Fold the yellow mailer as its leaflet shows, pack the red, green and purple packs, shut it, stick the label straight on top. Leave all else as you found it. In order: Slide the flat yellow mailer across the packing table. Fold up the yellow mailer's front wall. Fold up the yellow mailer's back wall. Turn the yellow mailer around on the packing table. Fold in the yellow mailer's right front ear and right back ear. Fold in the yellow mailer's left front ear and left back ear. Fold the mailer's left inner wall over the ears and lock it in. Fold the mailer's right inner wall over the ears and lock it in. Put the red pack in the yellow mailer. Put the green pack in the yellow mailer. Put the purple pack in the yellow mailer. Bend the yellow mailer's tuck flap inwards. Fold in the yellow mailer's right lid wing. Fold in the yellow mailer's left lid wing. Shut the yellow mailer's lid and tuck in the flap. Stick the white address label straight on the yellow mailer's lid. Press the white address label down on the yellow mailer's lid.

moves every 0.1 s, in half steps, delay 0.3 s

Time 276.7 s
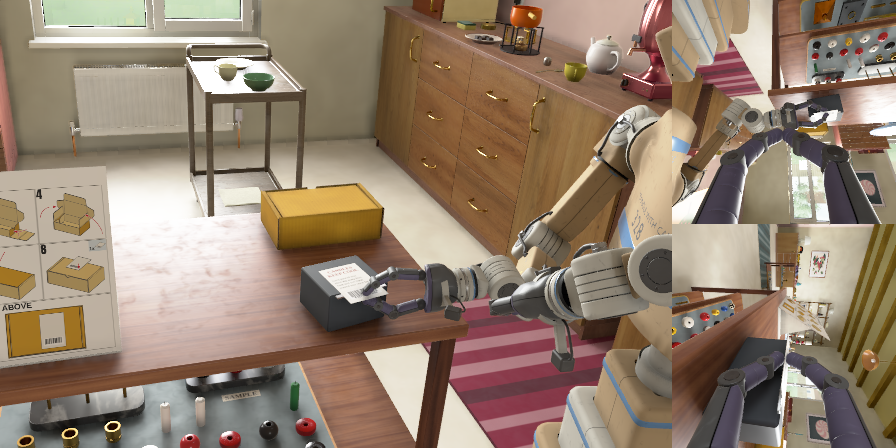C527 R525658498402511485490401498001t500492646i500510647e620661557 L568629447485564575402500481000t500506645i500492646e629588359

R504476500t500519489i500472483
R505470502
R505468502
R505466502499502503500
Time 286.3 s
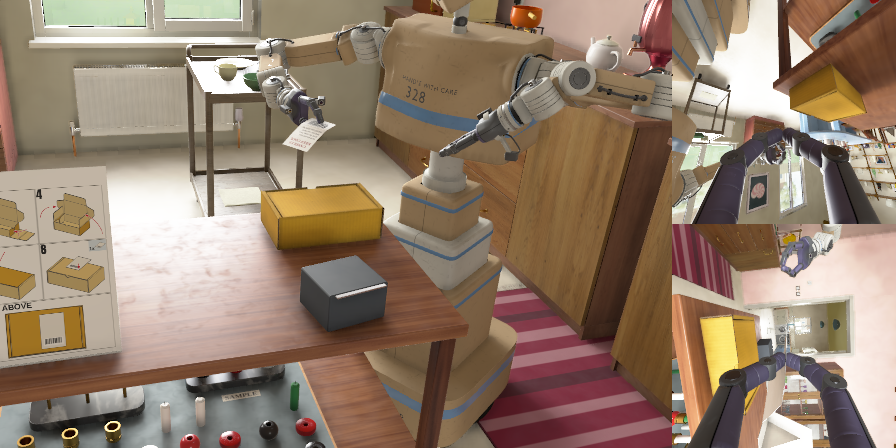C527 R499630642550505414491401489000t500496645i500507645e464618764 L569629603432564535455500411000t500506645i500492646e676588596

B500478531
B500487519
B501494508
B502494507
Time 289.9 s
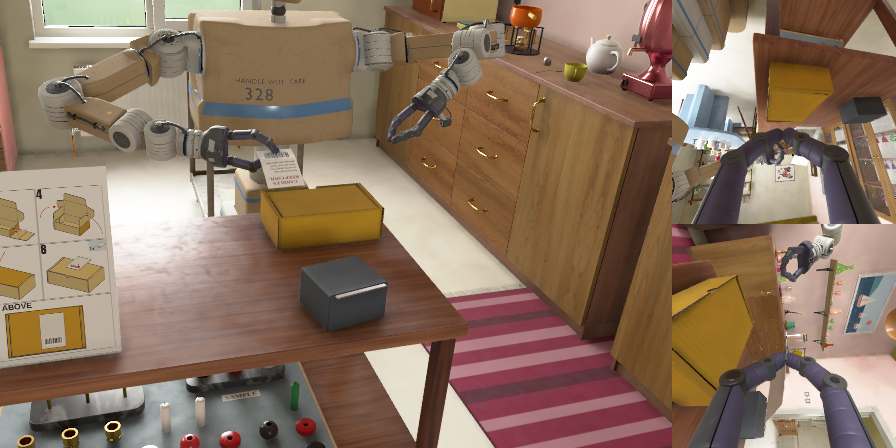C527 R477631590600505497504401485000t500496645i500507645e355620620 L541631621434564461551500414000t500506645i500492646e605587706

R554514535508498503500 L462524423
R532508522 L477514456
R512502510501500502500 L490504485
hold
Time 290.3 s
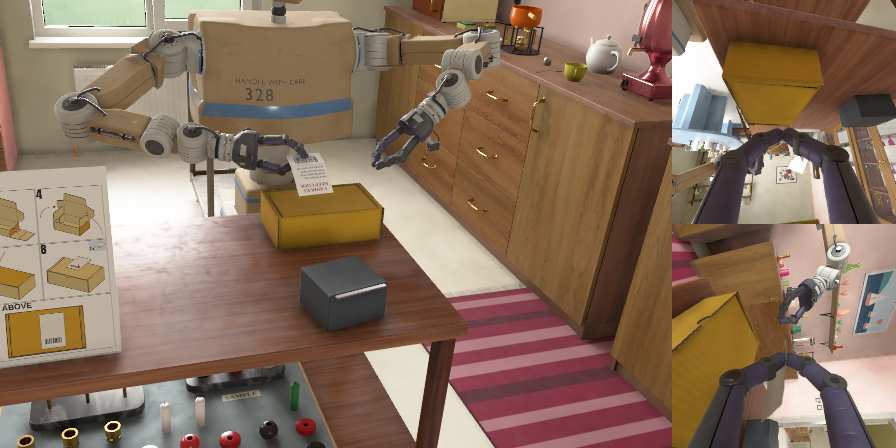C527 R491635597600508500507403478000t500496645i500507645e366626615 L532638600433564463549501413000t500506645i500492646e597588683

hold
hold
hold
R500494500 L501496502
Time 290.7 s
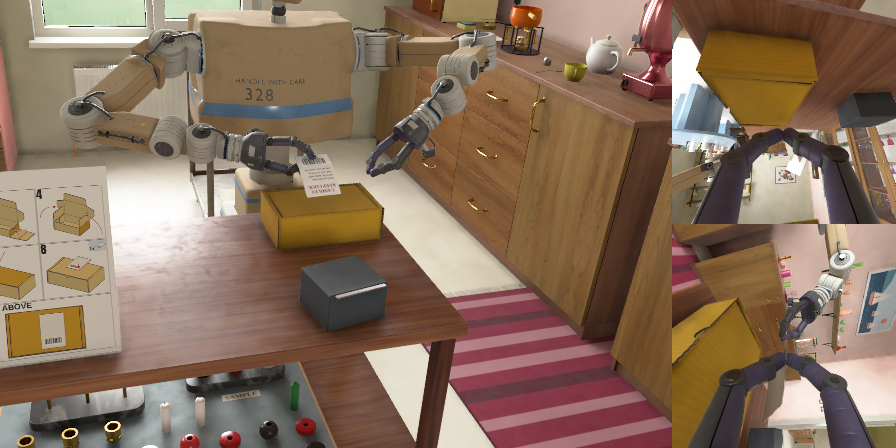C527 R494636599600508500508403477000t500496645i500507645e369628614 L530640596433564463549500413000t500506645i500492646e594589678

R501492502
R501494502
hold
hold
hold
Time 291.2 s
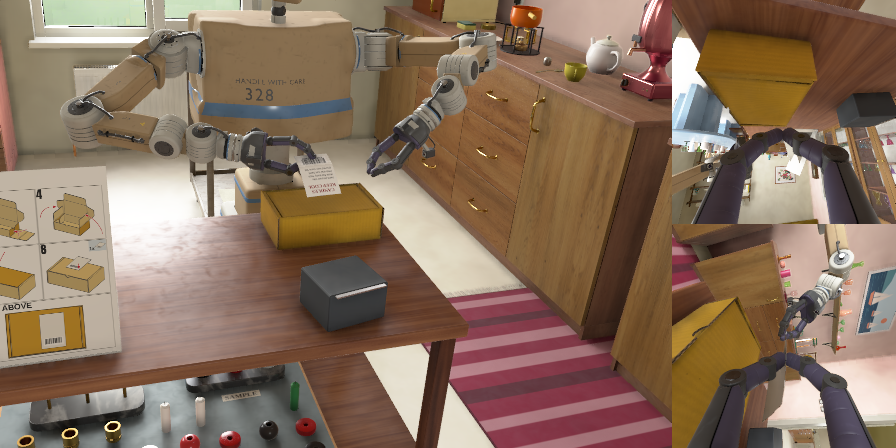C527 R494636599600508500508403477000t500496645i500507645e369628614 L530639596433564462549500413000t500506645i500492646e594589678

R498512496503500501500 L479500490
R496526493505502502500 L459504478
R495532496513502503500 L449508470
R496528502519502506500e504500498 L450508472
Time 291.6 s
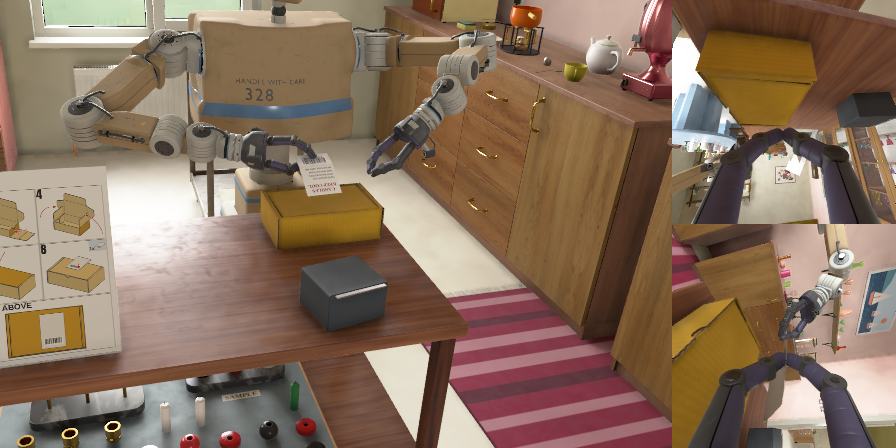C527 R494636599600508500508403477000t500496645i500507645e369628614 L530639596433564462550500413000t500506645i500492646e594589678

R497520508525500510500 L451510476
R497514508529500512500 L455512478
R499510507533500512500 L459514481e470506468
R500510504535500511500 L460516483e469508471
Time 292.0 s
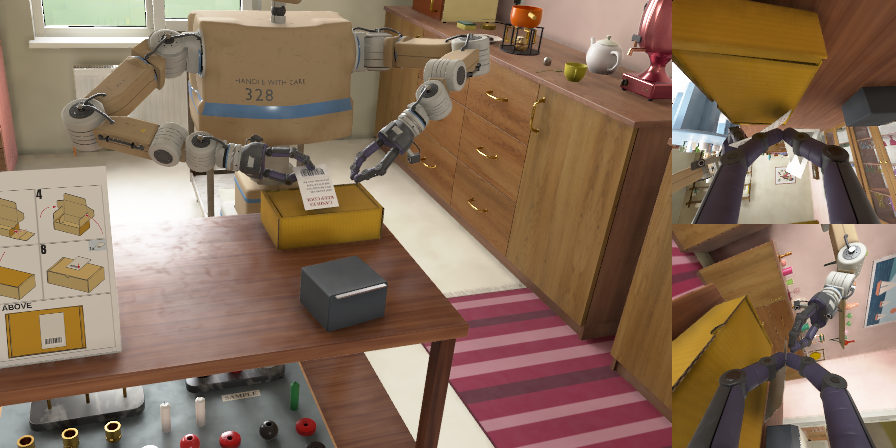C527 R494643598599512500511406467000t500496645i500507645e370629614 L520641590433564463549501413000t500506645i500492646e588590670

R500508504532500510500 L461518486e473510473
R499510503525500510500 L462520488
R498502501514500506500 L464520487
L462526488
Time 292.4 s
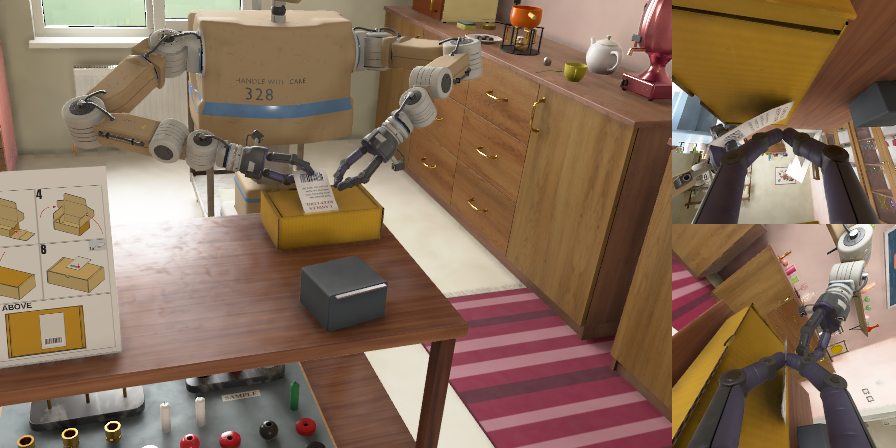C527 R493646599598519504518418446000t500496645i500507645e370627613 L511645585433564463549501413000t500506645i500492646e582591664

L472528494
L486526498
R502498504 L496520502
L502516504
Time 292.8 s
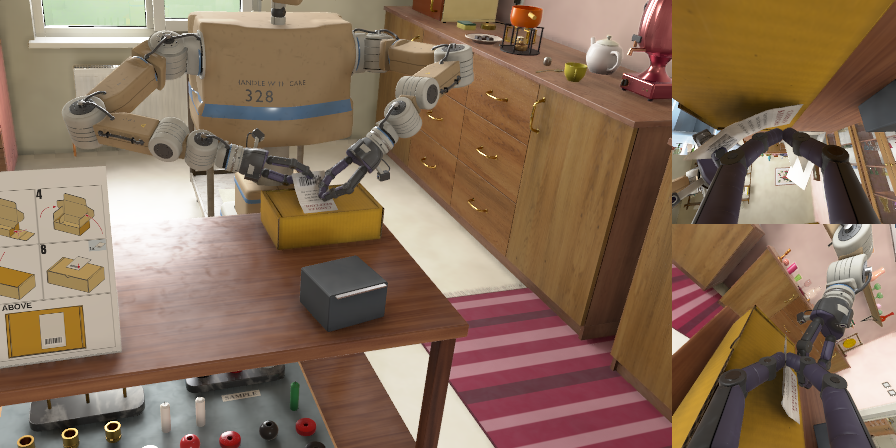C527 R493647599597522505521424439000t500496645i500507645e371627612 L503650582433564463549500413000t500506645i500492646e577594660

L502514504t500497499
L505518504t500494497i500509496
Lt500487494i500520490
Lt500480489i500530482
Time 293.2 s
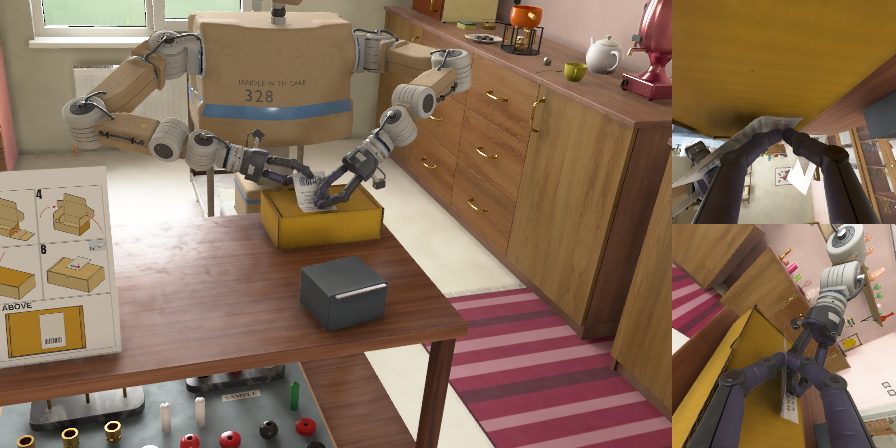C527 R493647599597522505521424439000t500496645i500507645e371627612 L502654582433564462549500413000t500505645i500492646e575597658

hold
hold
hold
Lt500481490i500530482
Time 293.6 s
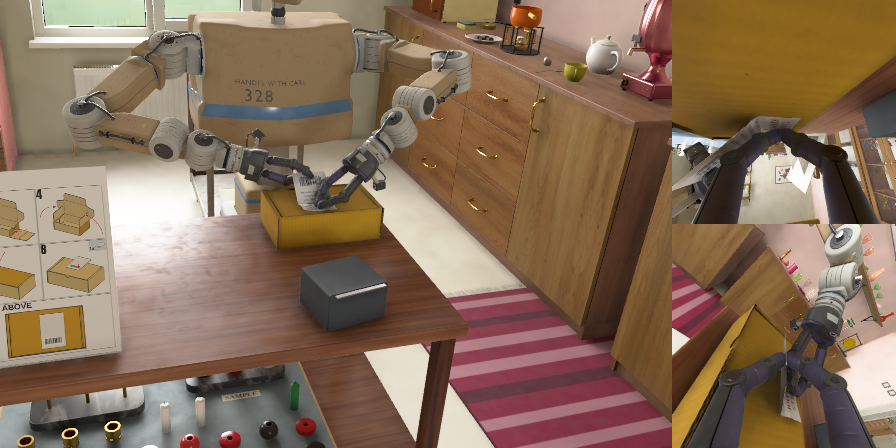C527 R493647599597522505521424439000t500496644i500507645e371627612 L502655582433563461549500413000t500503644i500492646e576598658

hold
R502496504
hold
hold
Rt500510495i500486494
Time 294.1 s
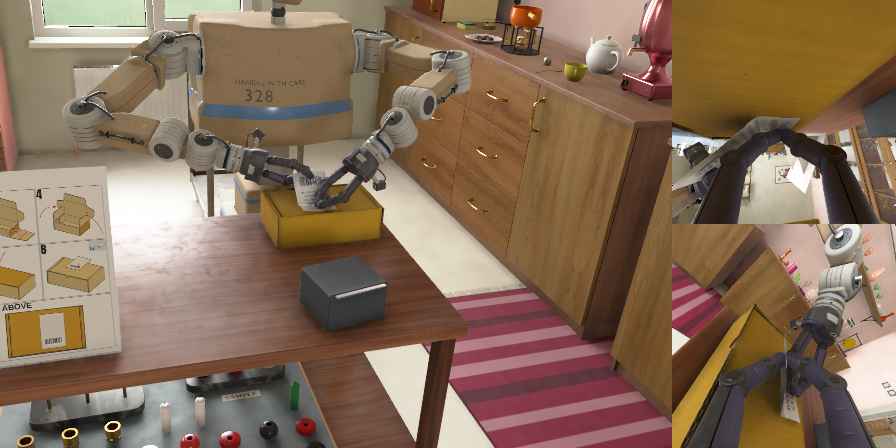C527 R493647599597522505521424439000t500496644i500507645e371627612 L502655582433563461549500413000t500502644i500492646e576598658

Rt500501500i500499500
Rt500498500i500502500
Rt500496500i500504500
Rt500490500i500509500
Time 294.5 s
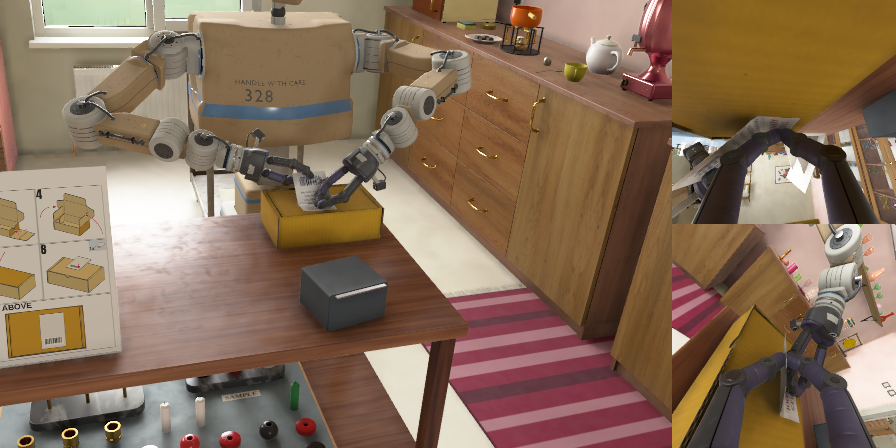C527 R493647599597522505521424439000t500496644i500507645e371627612 L502655582433563461549500413000t500502644i500492646e576598658

Rt500488501
Rt500488501
Rt500491501
R503496501t500494501 L501518506
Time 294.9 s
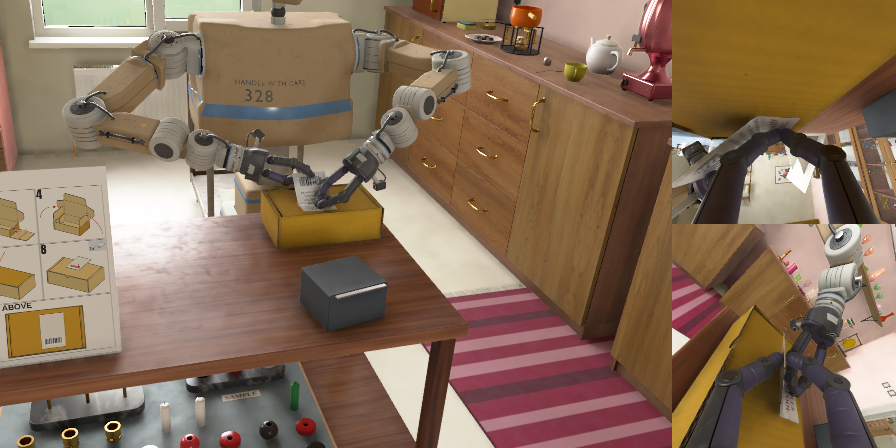C527 R493647599597522505521424439004t500491645i500511646e371627612 L502655582433563461549500413000t500502644i500492646e576598659

R501492497505500502500 L501520506
R498492496 L503522505
R499494498t500500501
R499496503501500502500t500501501
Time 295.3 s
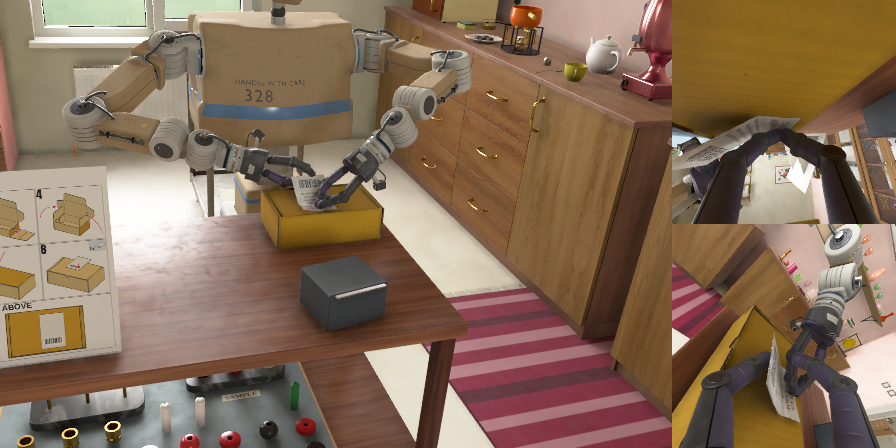C527 R493647599597522505521424439021t500479646i500517646e371627612 L502655582433563461549500413000t500502644i500492646e576598659

R498496505t500502500
R498496510t500503500
R497496513 L501522506503500496500
R497496515t500503500
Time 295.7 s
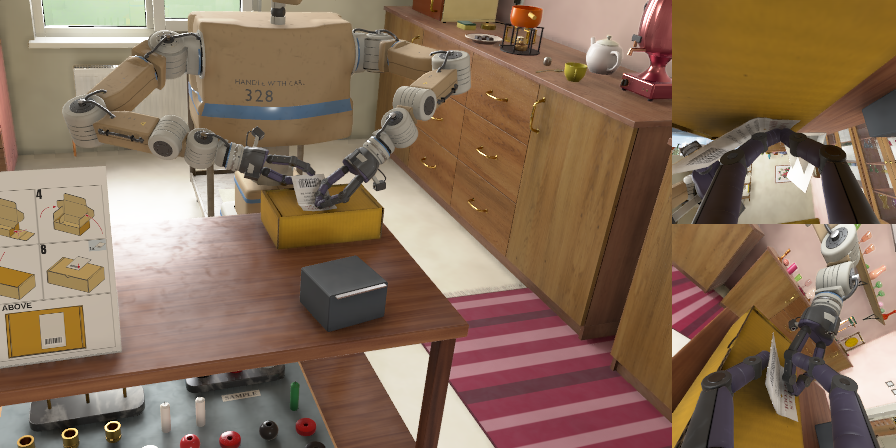C527 R493646598597523506521426437022t500478647i500517646e371627612 L502655582432563461549499413000t500502644i500492646e576598658

R496496518
R493494522t500501499
R493494526t500501499
R491492534
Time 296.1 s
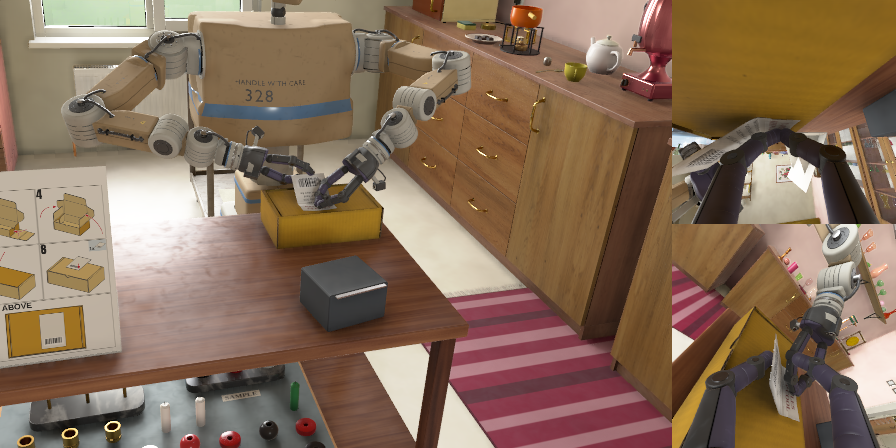C527 R493646599597523506522426437019t500481647i500517646e371627612 L502655582432563461549499413000t500502644i500492646e576598659

R488492542
R489492539
Rt500499500
hold
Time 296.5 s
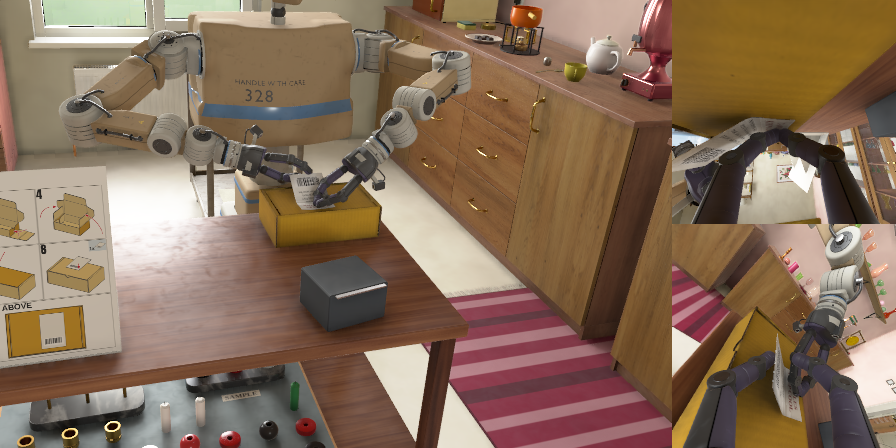C527 R491647602597524505521426437017t500483646i500517646e369627613 L502655583432563462548500412000t500501644i500491646e576598659

hold
R501498502
hold
hold
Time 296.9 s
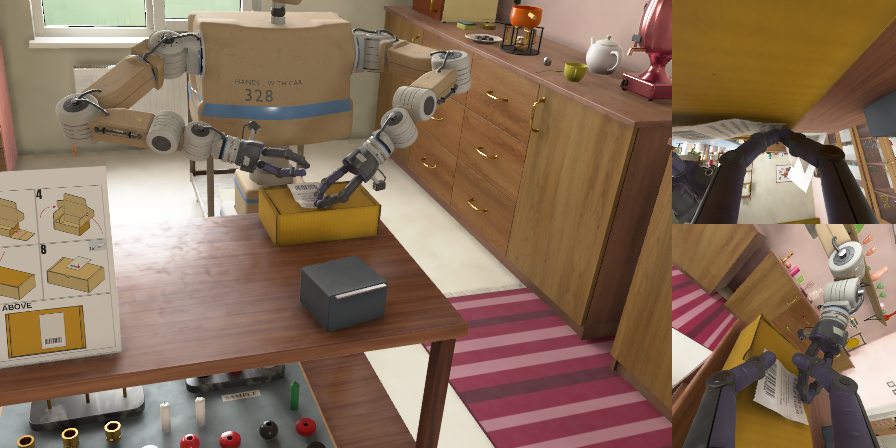C527 R490646608597523506522426437018t500483646i500517646e367627615 L502655582432563462549500413000t500501644i500491646e576598658

Lt500488493i500524488
R499498503499500498500 Lt500495496i500515494
R497500511488498495500 L504518503t500502500i500504499
R493504522474498493500e487504514 L504512503t500502500
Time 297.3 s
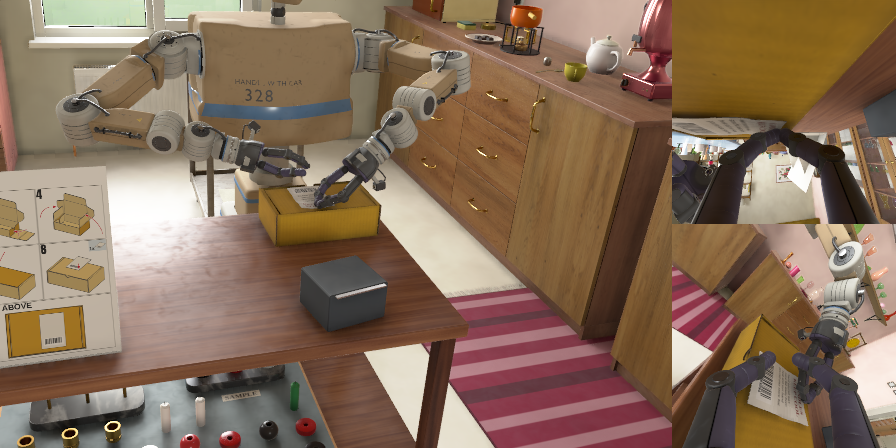C527 R490646608597523506522426437018t500482646i500517646e367627615 L502655582432563462549500413000t500501644i500491645e576598658

R489506526466498491500 L502506504i500503500
R488508529465498489500 L501502506t500501500i500502500
R489510526465498489500 L500496504
R489510526465498489500 L500492504
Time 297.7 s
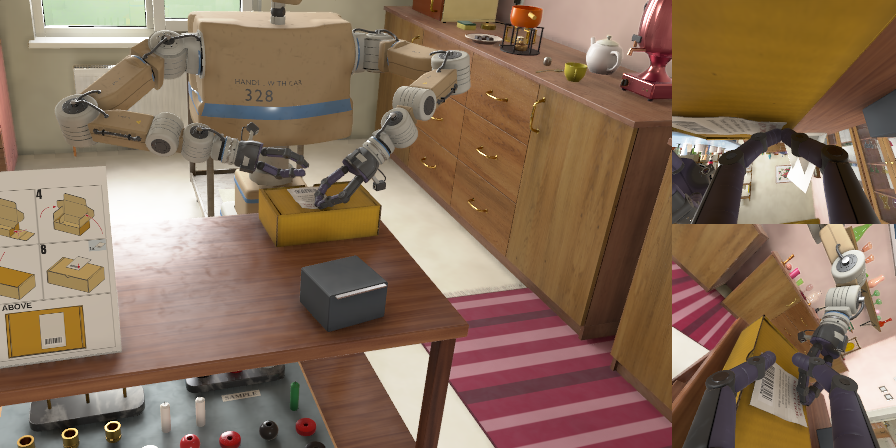C527 R489646609598521505520420443018t500482646i500517646e365628616 L502655582432563462549500413000t500504644i500492645e575598658

R490514523466498491500 L500490504502498499500
R490516523469498491500 L500488504
R489518519473500491500 L500490504
R490520512480500492500 L498492505
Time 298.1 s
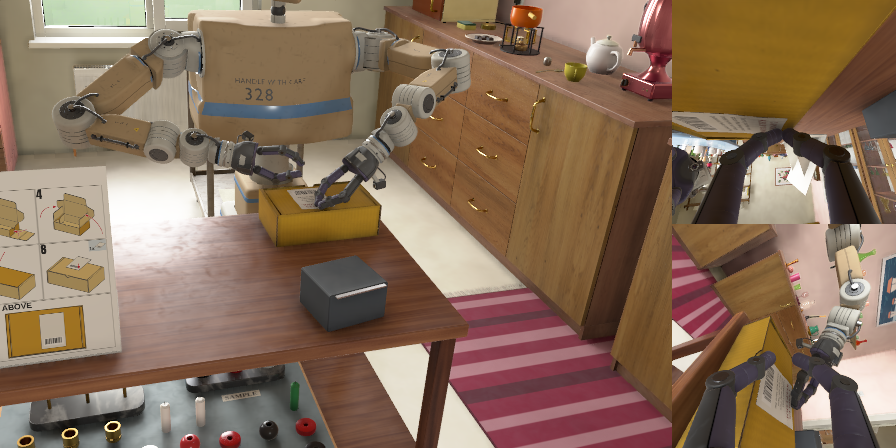C527 R487648613599515502515409463018t500482646i500517646e362631621 L502654582433564462549500413000t500506645i500492646e575597658

R492522506487500496500 L498494510
R495522503 L497494513i500503499
R497524499 L495494516
R497526495 L494496519t500498500
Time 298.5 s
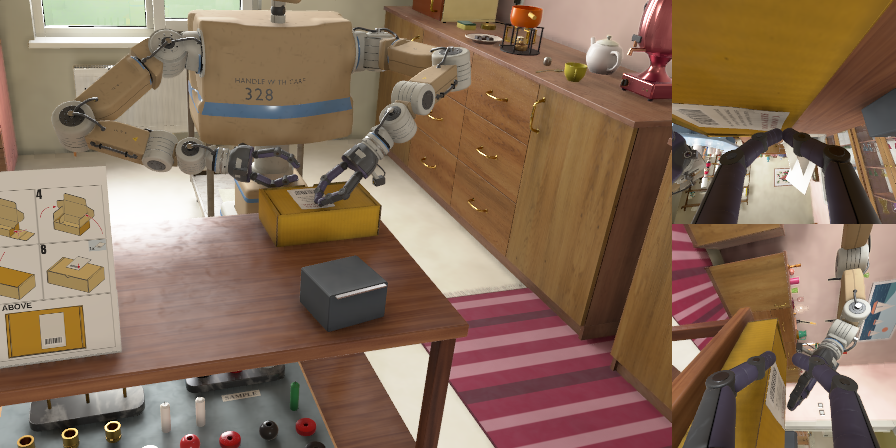C527 R484652617600509500509402484018t500482646i500517646e360635625 L502653582434564462550500413000t500506645i500492646e575596658

R497530490 L493496522
R497530486 L493498522
R499520489 L497498515
L500498509
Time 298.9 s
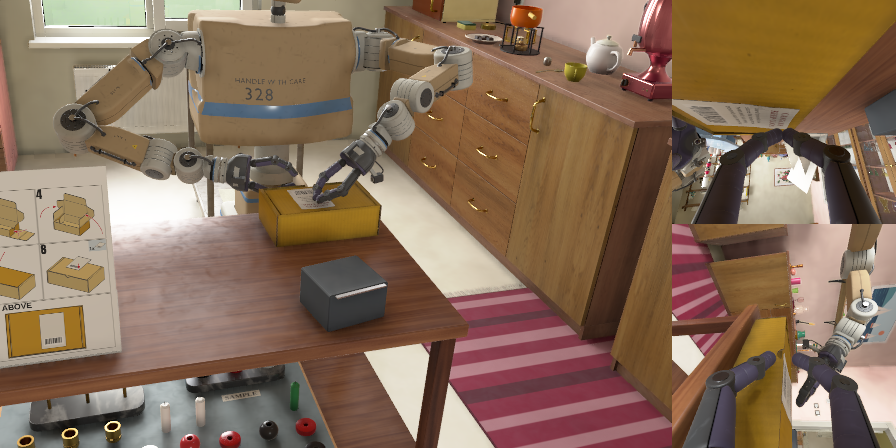C527 R483658617600508500508401486018t500482646i500517646e359637626 L501652585434564462550500413000t500506645i500492646e577595659

hold
hold
R500498500498498501500 L501506497
R501500497 L501516493t500498499
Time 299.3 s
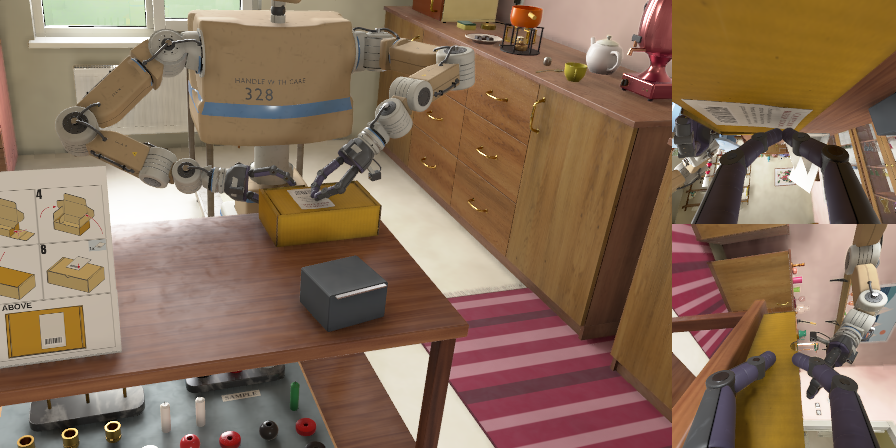C527 R483662614600508500508401486018t500482646i500517646e360638626 L500652588434564462550500413000t500505645i500492646e578595660

R502500495 L502520495
R503498496 L502518499
R502498499 L501514506t500496498i500508496
R502498499 L499516512t500488494i500520490
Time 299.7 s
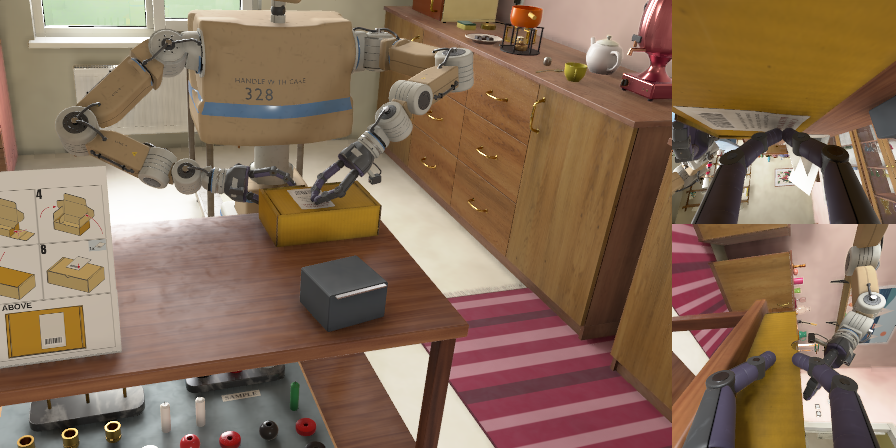C527 R483662614600508501509401487018t500482646i500517646e360638626 L500654587434565462550500413000t500505645i500492646e577596660

L496516522t500481489i500530482
Ri500500501 L491516534
L486516543i500528483
L485514546504500498500t500481490
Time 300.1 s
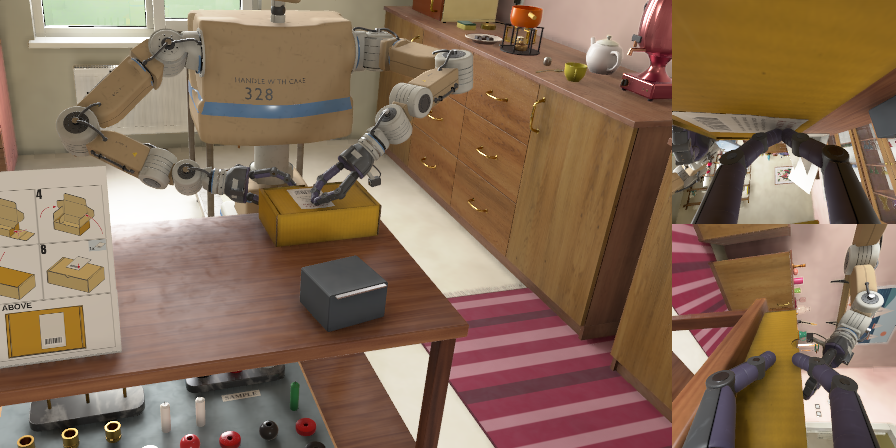C527 R483663613600508501509401487018t500482646i500517646e361638626 L500655586433563461550500413000t500504644i500492645e578598660

L485514546
L486514543
L485516546i500527484
Ri500502500 L489516539t500479489i500528483
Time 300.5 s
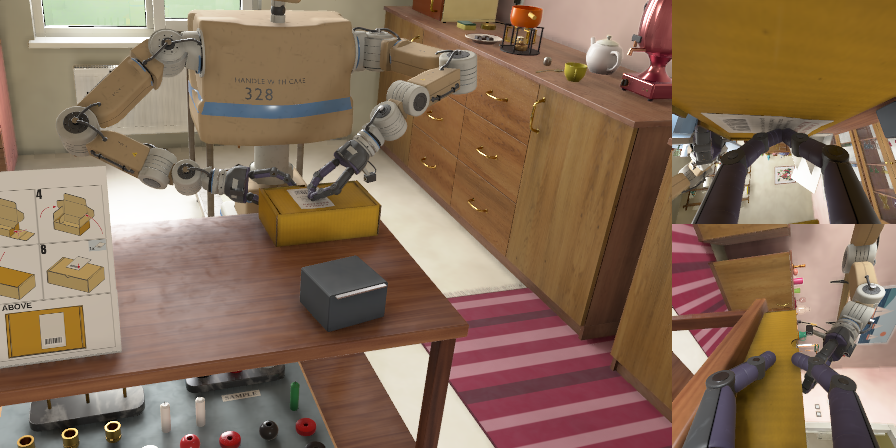C527 R483663614600508502508401487017t500482646i500516647e361638626 L498655593434563460551499414000t500504644i500494645e580598662

L488516538
Ri500502501 L488516538e505500504
L487516540
L489516539t500480489
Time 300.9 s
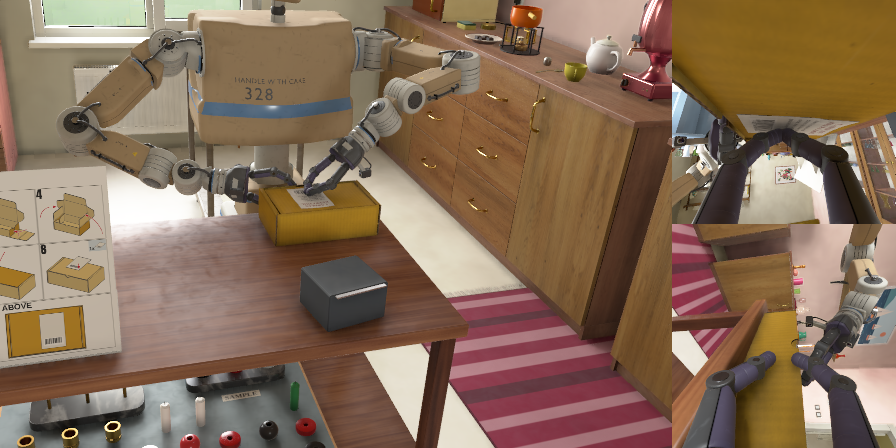C527 R483663614600508502508401487017t500482646i500516646e361638626 L495655599434563460551499414000t500504644i500494645e583599664

R502498495500502500500 L491518534
Ri500502501 L496516518
hold
hold
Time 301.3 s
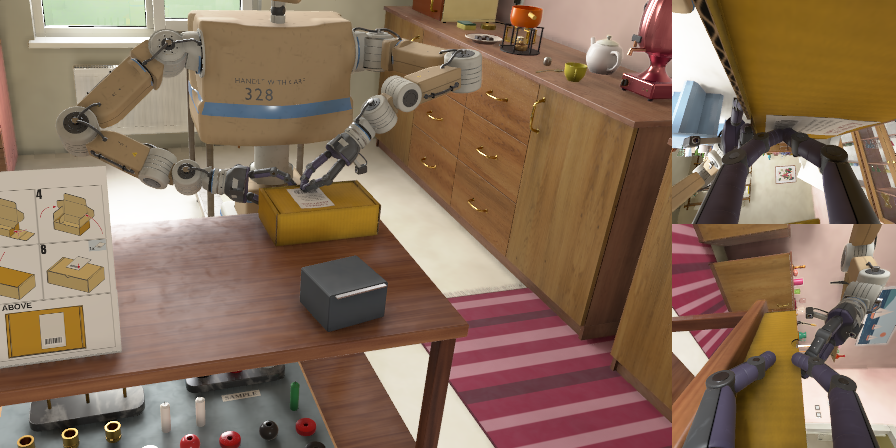C527 R483663614600508502508401487017t500482646i500516647e361638626 L493655606434563460551499414000t500504645i500494646e584598665

R502498499t500489500i500515501 L502496508504502498500
R501496502i500517500 L506478504t500482490i500525485
R495490516500502500500i500517500 L513474486t500489494i500516491
R485484528i500504499e483488506 L524482472t500497498i500506497
R478476527i500498500e476478506 L537494454t500500499i500502499
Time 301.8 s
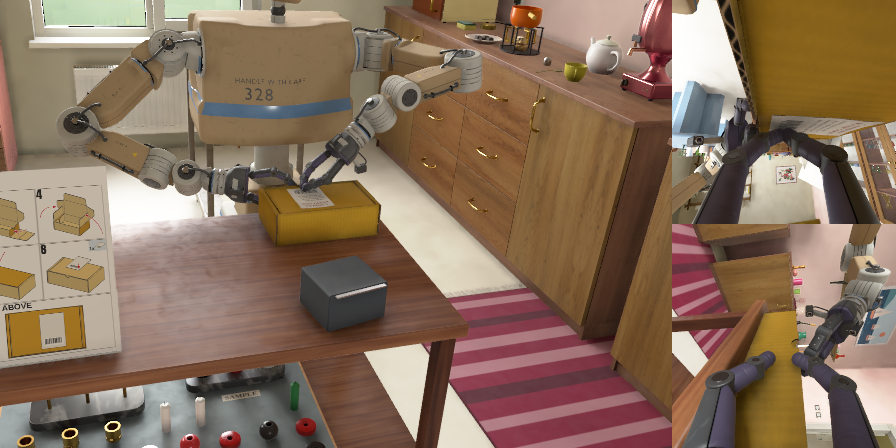C527 R483663614600508502508401487022t500480646i500518647e361638626 L493655606434564461550499414000t500504645i500494646e584598665

R471464517i500496500 L548498437i500502499
R462448504i500497500 L548500437t500499499
R453434492 L542500447
R446432487 L529508469
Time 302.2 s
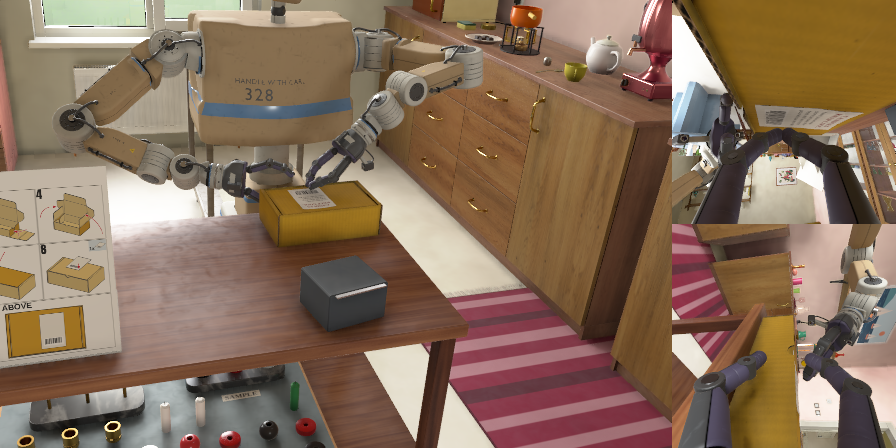C527 R481660617600508501508401487043t500472646i500531647e358636627 L498652600434564462550500413000t500505645i500492646e584596665

R443442486 L517518489
R446452487 L507520501
R453460488
R471476492 L499496503t500491496i500514493
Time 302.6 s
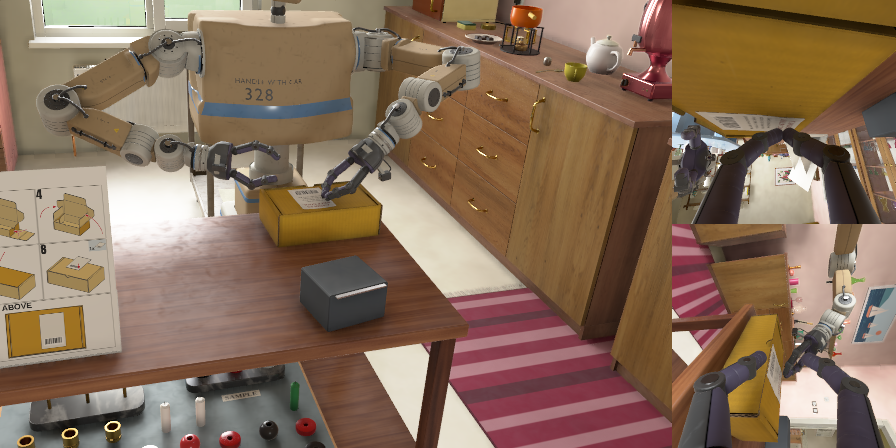C527 R471648616600508500508401487041t500472646i500529647e349626630 L506653589433564462550500413000t500506645i500492646e582596664

L494482501502500499500t500484492i500524486
R500496500 L474478493t500480489i500528482
L457484486i500528483
L441494481e454494463
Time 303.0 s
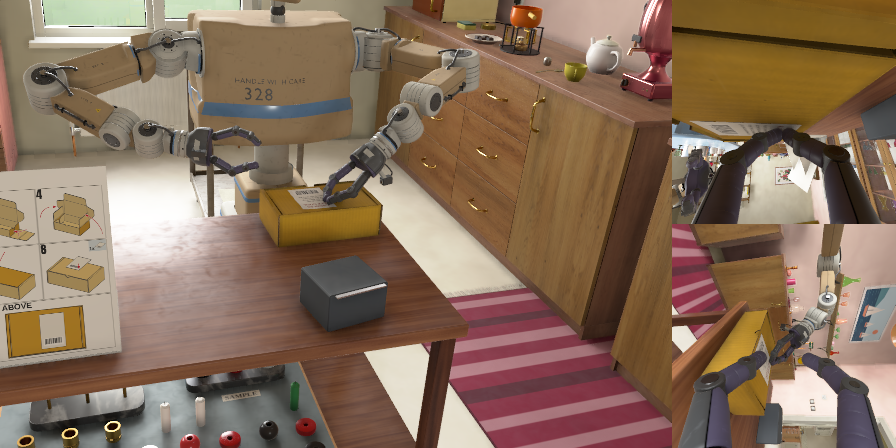C527 R462641614600509500509401487041t500472646i500529647e342616635 L507655589434564461550500413000t500505644i500493646e582598664

L441500481i500529483
L461512489
L486522498t500481490
L502520504t500482490i500528483
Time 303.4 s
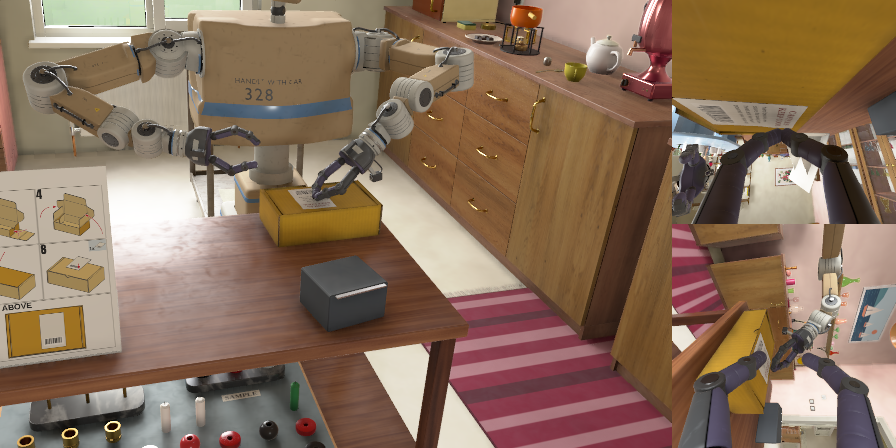C527 R462641613600508501508401487041t500472646i500529647e342616635 L499652586433564462550500413000t500503644i500493645e576596659

L505508504t500485492i500525486
L505492504t500483490i500528483
L507476505t500482490i500529483
L505472504i500530482
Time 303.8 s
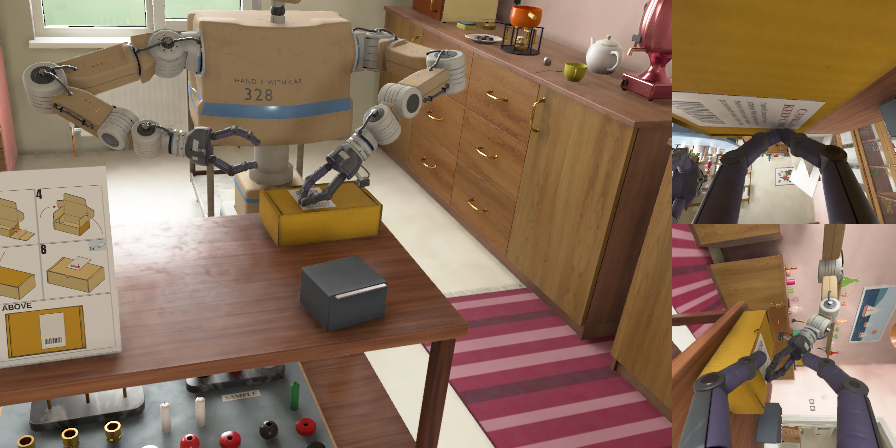C527 R462641614600508501508401487041t500472646i500529647e342616635 L493655584433564462550500413000t500503644i500493646e572598656

hold
Lt500481489
hold
hold
